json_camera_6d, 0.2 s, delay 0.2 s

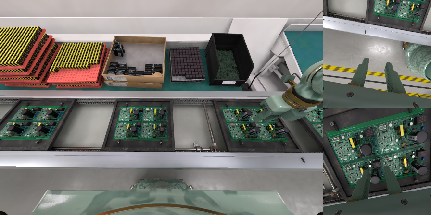R 391 46 419, 0 54 84, 100 1 -1, 29. L -654 87 150, 1 53 85, 100 5 -4, 34. Base. Head 0 57. Camera 496, 0 -54 -84
{"right": {"position": [0.391, 0.046, 0.419], "rotation": [0.011, -0.839, 0.544, 1.000, 0.007, -0.009], "gripper": 0.029}, "left": {"position": [-0.654, 0.087, 0.150], "rotation": [0.068, -0.845, 0.530, 0.998, 0.054, -0.042], "gripper": 0.034}, "base": [0.000, 0.000, 0.000], "head": [0.002, 0.999]}

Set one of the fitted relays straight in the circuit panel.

{"right": {"position": [0.392, 0.059, 0.440], "rotation": [0.015, -0.839, 0.543, 1.000, 0.011, -0.011], "gripper": 0.029}, "left": {"position": [-0.654, 0.087, 0.150], "rotation": [0.068, -0.845, 0.530, 0.998, 0.054, -0.042], "gripper": 0.034}, "base": [0.000, 0.000, 0.000], "head": [0.002, 0.999]}
